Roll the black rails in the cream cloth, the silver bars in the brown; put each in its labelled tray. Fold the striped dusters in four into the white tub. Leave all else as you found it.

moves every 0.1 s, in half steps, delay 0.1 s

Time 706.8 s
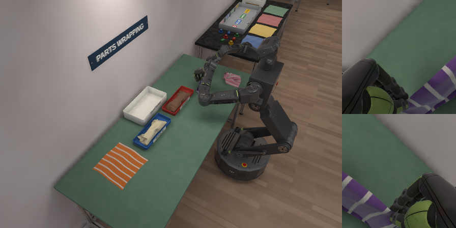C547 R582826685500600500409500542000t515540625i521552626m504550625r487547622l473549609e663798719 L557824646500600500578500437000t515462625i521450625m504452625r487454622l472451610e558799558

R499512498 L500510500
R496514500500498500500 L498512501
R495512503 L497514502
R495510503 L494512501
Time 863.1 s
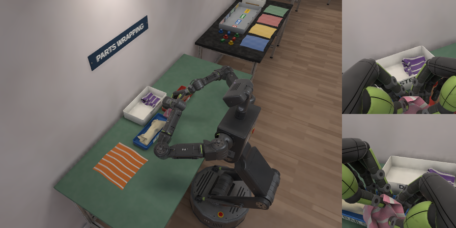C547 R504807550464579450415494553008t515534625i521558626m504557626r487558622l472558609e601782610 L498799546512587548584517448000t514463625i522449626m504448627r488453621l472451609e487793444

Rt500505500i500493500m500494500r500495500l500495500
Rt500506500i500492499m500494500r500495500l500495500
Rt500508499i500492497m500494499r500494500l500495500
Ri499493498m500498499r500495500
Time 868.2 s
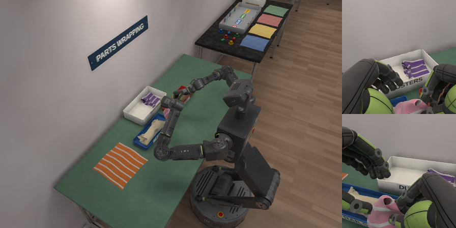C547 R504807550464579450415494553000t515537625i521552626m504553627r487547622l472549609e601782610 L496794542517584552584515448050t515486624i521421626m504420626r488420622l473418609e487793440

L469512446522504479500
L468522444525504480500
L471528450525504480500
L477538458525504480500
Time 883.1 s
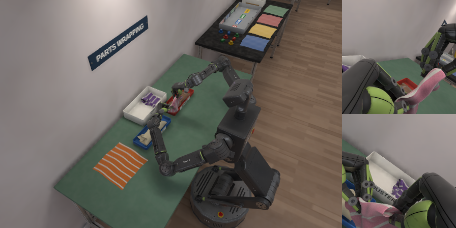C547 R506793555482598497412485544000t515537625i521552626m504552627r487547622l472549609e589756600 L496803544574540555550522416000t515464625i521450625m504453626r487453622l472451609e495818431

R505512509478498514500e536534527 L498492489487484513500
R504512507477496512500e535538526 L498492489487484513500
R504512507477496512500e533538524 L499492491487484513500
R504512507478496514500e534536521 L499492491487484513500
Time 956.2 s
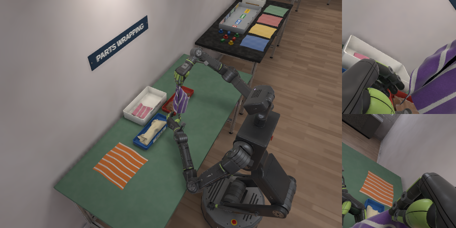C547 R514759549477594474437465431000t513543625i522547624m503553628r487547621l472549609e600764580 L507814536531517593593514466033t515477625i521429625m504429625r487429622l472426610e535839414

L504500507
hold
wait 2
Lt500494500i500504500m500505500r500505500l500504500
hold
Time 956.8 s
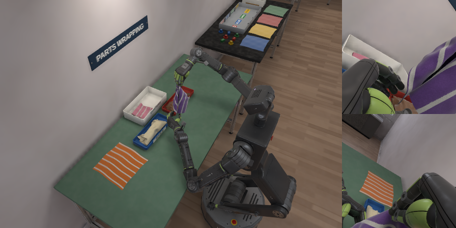C547 R514759549477594474437465431000t513543625i522547624m503553628r487547621l472549609e600764580 L507815537531517594593514467033t515477625i521429625m504429625r487429622l472426610e536840416

Lt500494500i500504500m500505500r500506500l500505500
Lt500495500i500504500m500505500r500506500l501506500
Lt500495500i500504500m500505500r500506500l501506500
Lt500495500i500504500m500505500r500506500l500506500
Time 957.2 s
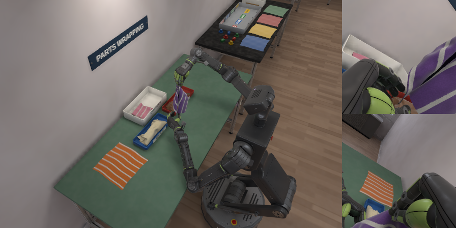C547 R514759549477594474437465431000t513543625i522547624m503553628r487547621l472549609e600764580 L507815537531517594593514467021t515470625i521434625m504434625r487436622l472432610e536840416

Lt500495500i500504500m500506500r500506500l500506500
Lt500495500i500504500m500505500r500506500l500506500
Lt500495500i500504500m500506500r500506500l500506500
Lt500495500i500504500m500506500r500506500l500506500
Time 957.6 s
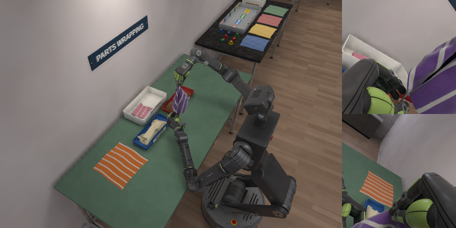C547 R514759549477594474437465431000t513543625i522547624m503553628r487547621l472549609e600764580 L507815537531517594593514467009t515464625i521439625m504441626r487443622l472440610e536840416

Lt500495500i500504500m500506500l500505499
Lt500494500i500505500m500506500r500506500l500506499
Lt500493499i500505500m500506499l500506500
Lt500493499i500506500m500507499
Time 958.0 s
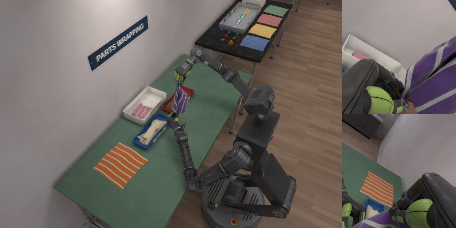C547 R514759549477594474437465431000t513543625i522547624m503553628r487547621l472549609e600764580 L507815537531517594593514467000t515460625i521443626m504447626r487449622l472447609e536840416

Lt500497499i500508499
Li500509498
Lt500492498i500506498
Lt501483495i499508497m501506497
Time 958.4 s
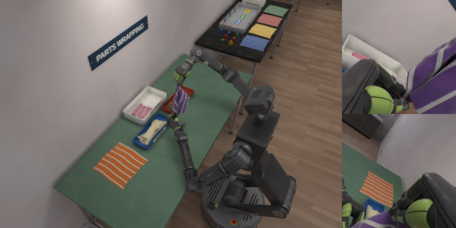C547 R514759549477594474437465431000t513543625i522547624m503553628r487547621l472549609e600764580 L507815537531517594593514467000t515463626i521447627m503450627r487453622l472451610e536840416

Lt501477492i499510496m501507496
Lt502476491i498512495m501508495
hold
hold
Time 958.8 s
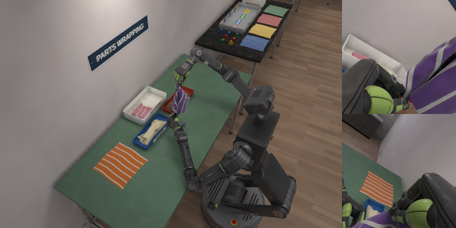C547 R514759549477594474437465431000t513543625i522547624m503553628r487547621l472549609e600764580 L507815537531517594593514467000t515461626i522447626m503450627r487453622l472451610e536840416

hold
hold
hold
hold
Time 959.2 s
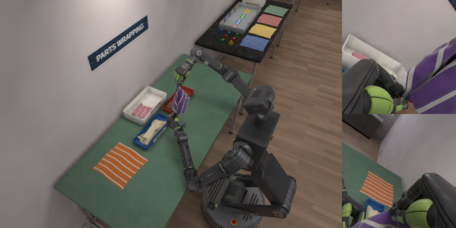C547 R514759549477594474437465431000t513543625i522547624m503553628r487547621l472549609e600764580 L507815537531517594593514467000t515461626i520446626m503450627r487453622l472451610e536840416

hold
hold
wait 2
R506500506499504498500 L499488494495498503500
R510502513496510498500 L494478487488498507500
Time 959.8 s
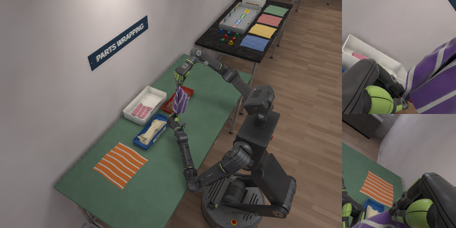C547 R514759549477594474437465431000t513543625i522547624m503553628r487547621l472549609e600764580 L507815537531517594593514467000t515461626i520446626m503450627r487453622l472451610e536840416

R513504518492516495500e527506521 L490468480484500512500e464458482
R516506523489520493500 L491462477481500514500e457446479
R518508522489522493500 L491458477479498515500
R516512523489522493500 L489456478478498514500
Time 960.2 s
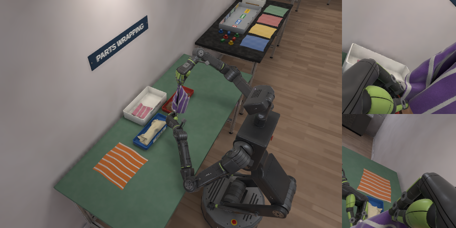C547 R517760552478593471428464440000t513543625i522547624m503553628r487547621l472549609e605765584 L505809533528530591592518466000t515461626i520446626m503450627r487453622l472451610e529832413

R515510521489520493500 L491454482478500514500
R514510519489520493500 L492454484479500515500
R513512518489522493500 L494452487479500515500
R512514516489522493500 L496452490479500515500
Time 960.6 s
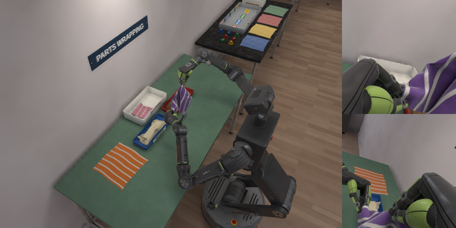C547 R520763557478592467418464456000t513543625i522547624m503553628r487547621l472549609e612768588 L503800529523547585590522463000t515460626i520446626m503450627r487453622l472451610e522821412

R511514514489520493500 L500452496481500514500
R510514513491520494500 L502450499480498513500
R509516511491520494500 L503448501480498513500
R509518511489520493500 L503448501481500514500
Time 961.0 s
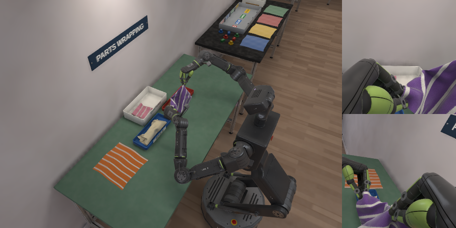C547 R522767560477590463410466473000t513543625i522547624m503553628r487547621l472549609e618770591 L502791528517562576588525460000t515460626i520446626m503450627r487453622l472451610e516809416

R509518511489520493500 L502448503481500514500
R509518511491520494500 L504446502481498514500
R508520509491520494500 L504444502482498513500
R507520507490520495500e523502507 L505442504481500511500e492434533
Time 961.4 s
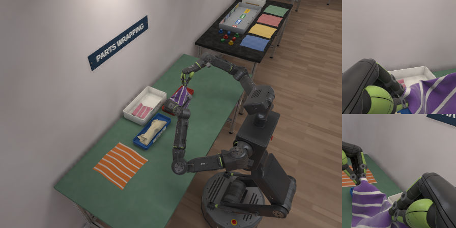C547 R523771563476588460405470490000t513543625i522547624m503553628r487547621l472549609e623772594 L502780528509575566586528457000t516460626i520446626m503450627r487453622l472451610e512797423

R507522507490520495500 L505442504480500513500
R509522506491518494500 L505440504481498514500
R508526505490518492500 L509440506482498513500
R505526504491520494500 L509440506482498513500
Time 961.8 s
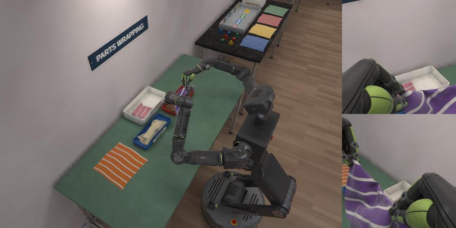C547 R524776565474587457404474506000t513543625i522547625m503553628r487547621l472549609e628773595 L502768529501584554583530453000t516458625i520445627m504456623r487453622l472451610e511783431

R502520503492516495500 L506452506486500511500
R502512499495510496500 L505466504490500506500
L503482501m500501500
hold
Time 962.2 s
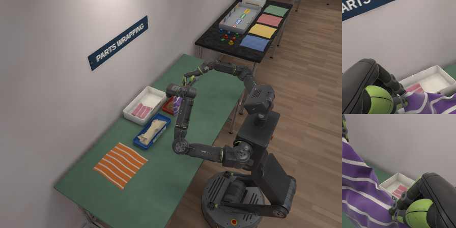C547 R525781566472585455404479519000t513543625i522547625m503553628r487547621l472549609e631774596 L503758530494589544581530450000t516458625i520445627m504457623r487453622l472451610e513772438

R501498497500500500500 L500498496501500502500
hold
hold
hold
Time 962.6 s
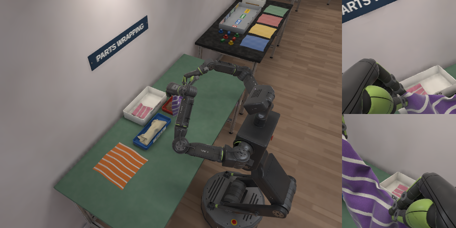C547 R525782566473585455404479519000t513543625i522547625m503553628r487547621l472549609e631774596 L503758530493590544581531450000t516458625i520445627m504457623r487453622l472451610e513771438

R501496497 L501498497
R500496496 L500498496
hold
hold
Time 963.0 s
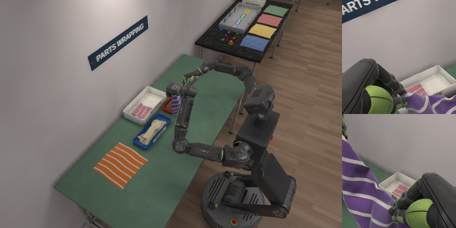C547 R525781566473585455404479519000t513543625i522547625m503553628r487547621l472549609e631774596 L503758530493590544581531450000t516458625i520445627m504457623r487453622l472451610e513771438

hold
hold
hold
hold
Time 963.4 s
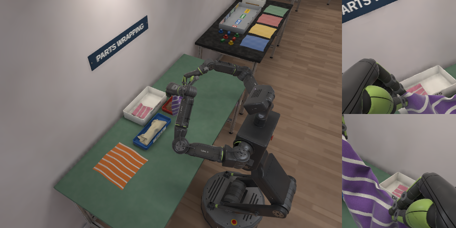C547 R525781566473585455404479519000t513543625i522547625m503553628r487547621l472549609e631774596 L503758530493590544581531450000t516458625i520445627m504457623r487453622l472451610e513771438

hold
hold
hold
hold
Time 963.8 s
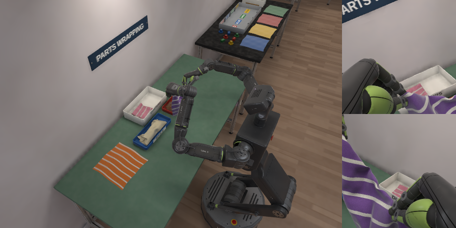C547 R525781566473585455404479519000t513543625i522547625m503553628r487547621l472549609e631774596 L503758530493590544581531450000t516458625i520445627m504457623r487453622l472451610e513771438

R502498496t504518494i499495498m501492496r500502501l499502501
R501498495t503500499i500507501m500506498r500509501l498511502
R500498496t502482500i500523502m500522500r499525501l499523501
R500498496t502477500i499526501m501522498r500525500l501526499
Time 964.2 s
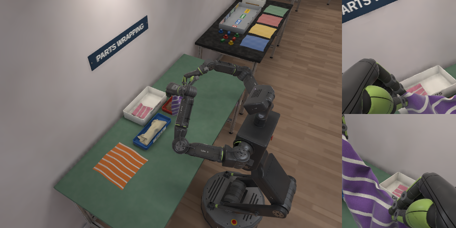C547 R525781565472585455404479519000t513544625i523549625m503554628r487550622l471552610e631774596 L503758530493590544581531450000t516458625i520445627m504457623r487453622l472451610e513771438

R500498496t501473499i499519500m501517498r501517499l502519498
Rt500484499i499513499m500508498r501511499l501511499
Rt500492499i499506499l501504499
R502498496t500498500m500502500r500504500
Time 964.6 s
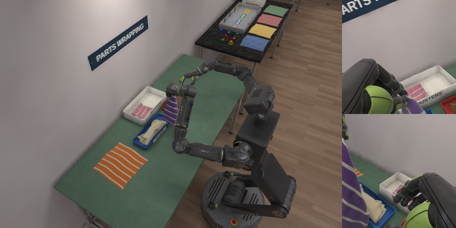C547 R524782565473585455404479519042t515518625i521574626m504576625r487574622l472578609e630774596 L503758530493590544581531450000t516458625i520445627m504457623r487453622l472451610e513771438

R502500496498502501500
R501500497l500501500
R501500497500500500500
hold
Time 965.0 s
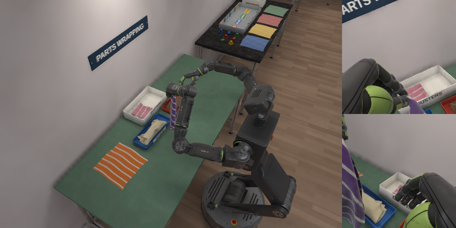C547 R524782565472584455404479520047t515516624i521577625m504578625r487578622l473580609e631775596 L503758530493590544581531450000t516458625i520445627m504457623r487453622l472451610e513771438

R504500500494502501500
R507504503486504504500
R510508513478506506500
R515514521475508508500
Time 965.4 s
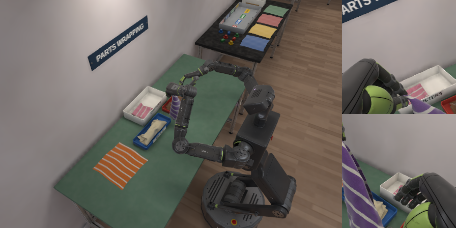C547 R525782565470582451405479523047t515516624i521578625m504578625r487578622l472581609e632776597 L503758530493590544581531450000t516458625i520445627m504457623r487453622l472451610e513771438

R519518524473510509500
R518524522470510509500
R515528512470508509500
R508532502470508509500
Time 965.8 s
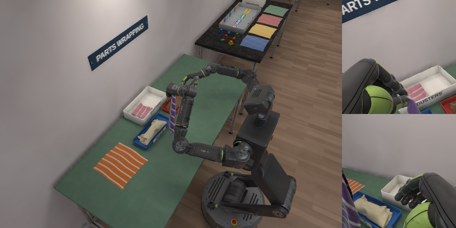C547 R528786570461568437408479534047t515516624i521578625m504578625r487578622l472581609e641783598 L503758530493590544581531450000t516458625i520445627m504457623r487453622l472451610e513771438

R503542493470510509500e528528499
R499552487472510508500e522530498
R497562480472508508500e514538496
R494568475472508508500e509542495
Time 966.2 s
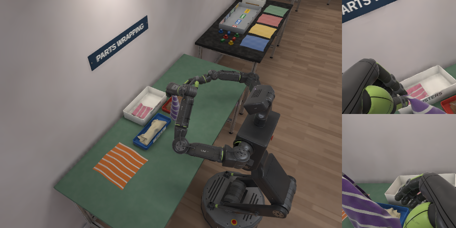C547 R529795569453550427412482545047t515516624i521578625m504578625r487578622l472581609e647790598 L503758530493590544581531450000t516458625i520445627m504457623r487453622l472451610e513771438

R494558478478508506500
R496540482486504504500
R497520488492502502500
hold
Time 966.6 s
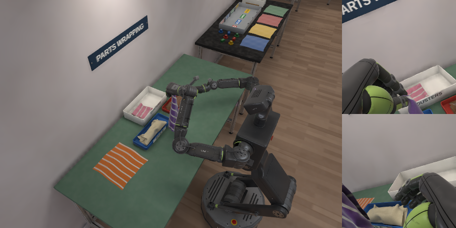C547 R527807565447535423416486552047t515516624i521578625m504578625r487578622l472581609e649798597 L503758530493590544581531450000t516458625i520445627m504457623r487453622l472451610e513771438

hold
hold
hold
hold
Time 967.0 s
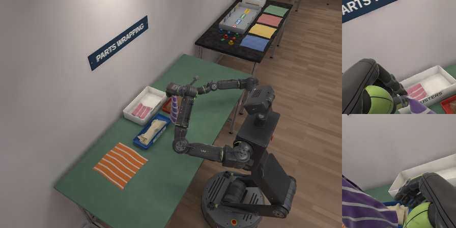C547 R527808564446533422416486552047t515516624i521578625m504578625r487578622l472581609e648799597 L503758530493590544581531450000t516458625i520445627m504457623r487453622l472451610e513771438

hold
hold
hold
hold
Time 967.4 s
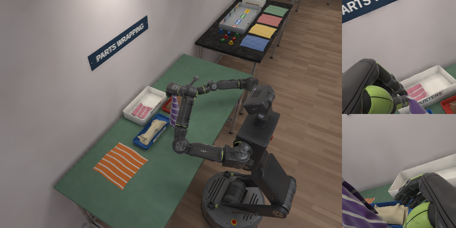C547 R527808564446533422416486552047t515516624i521578625m504578625r487578622l472581609e648799597 L503758530493590544581531450000t516458625i520445627m504457623r487453622l472451610e513771438

L502498496500506500500
L502498496499512503500
L502496496499516505500
L502496496499522505500
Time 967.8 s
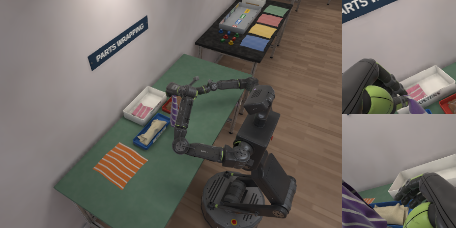C547 R527808564446533422416486552047t515516624i521578625m504578625r487578622l472581609e648799597 L503758530494590544578531446000t516458625i520445627m504457623r487453622l472451610e513772437

L504498495499524505500
L505496497500524507500
L505494497500524507500
L502496496499522505500
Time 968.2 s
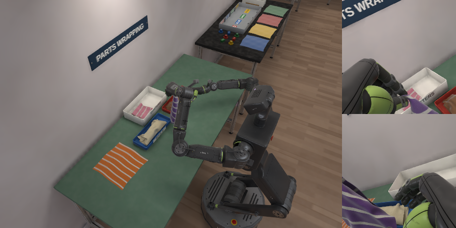C547 R527808564446533422416486552047t515516624i521578625m504578625r487578622l472581609e648799597 L504757530497590544566534433000t516458625i520445627m504457623r487453622l472451610e512774435

L502498496499522505500
L503498498500524507500
L505496497501524506500
L504496495500524504500
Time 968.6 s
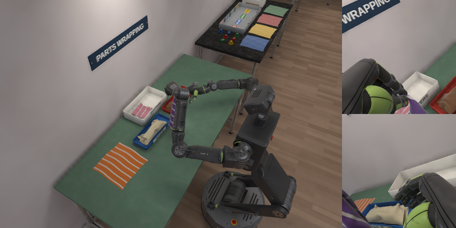C547 R527808564446533422416486552047t515516624i521578625m504578625r487578622l472581609e648799597 L505757530500590543552536422000t516457625i520444627m504457623r487453622l472451610e512776435

L505496497499524505500
L503496498499524505500
L503496498499524505500e500498504
L505496497500522507500
